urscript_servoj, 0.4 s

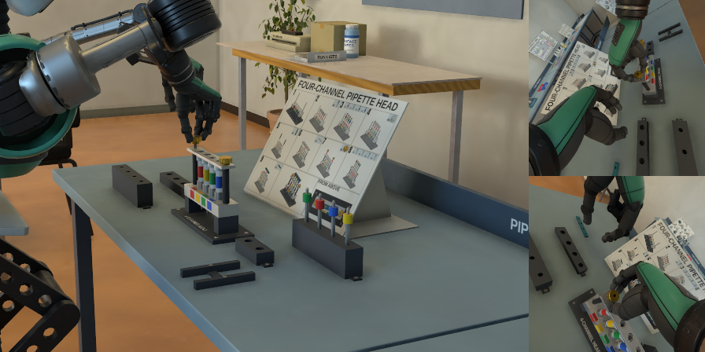R joints 126 18 -109 107 77 -56 67, 470 83 178, 1 -3 -100, 87 49 0, 20, tips 15 26 124, 24 61 125, 6 62 125, -10 41 61, -21 40 55. L joints 89 69 -65 106 106 -72 -24, 490 219 217, 0 -1 -100, -49 87 -1, 33, tips 15 -23 125, 23 -71 125, 6 -71 126, -10 -40 66, -21 -39 60. Torso joints 231. Base. Camera -206 -1621 548, 43 87 -24, 90 -44 0
servoj([2.2001, 0.3205, -1.9093, 1.8740, 1.3475, -0.9724, 1.1708]) # right
rq_move(201) # right
set_thumb([0.015, 0.026, 0.124]) # right
set_index([0.024, 0.061, 0.125]) # right
set_middle([0.006, 0.062, 0.125]) # right
set_ring([-0.010, 0.041, 0.061]) # right
set_little([-0.021, 0.040, 0.055]) # right
servoj([1.5482, 1.1981, -1.1411, 1.8487, 1.8550, -1.2558, -0.4172]) # left
rq_move(166) # left
set_thumb([0.015, -0.023, 0.125]) # left
set_index([0.023, -0.071, 0.125]) # left
set_middle([0.006, -0.071, 0.126]) # left
set_ring([-0.010, -0.040, 0.066]) # left
set_little([-0.021, -0.039, 0.060]) # left
set_torso([0.231])
set_base([0.000, 0.000, 0.0000])

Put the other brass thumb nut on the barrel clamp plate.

servoj([2.1906, 0.3178, -1.9159, 1.8754, 1.3316, -0.9674, 1.1806]) # right
rq_move(240) # right
set_thumb([0.015, 0.031, 0.123]) # right
set_index([0.023, 0.059, 0.124]) # right
set_middle([0.006, 0.059, 0.124]) # right
rq_move(165) # left
set_base([0.000, 0.000, 0.0004])
